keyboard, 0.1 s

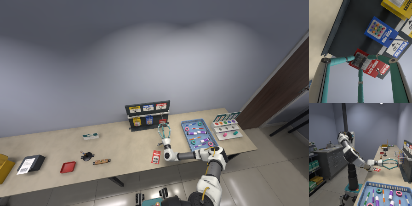R 79 948 604, -14 -5 99, 1 -100 -5, 50, tips 0 -29 199, 28 17 199, -28 17 200. Base. Camera 1100, 0 72 69, 100 0 0

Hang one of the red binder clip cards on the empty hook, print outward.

> a2 f1 w12 x15
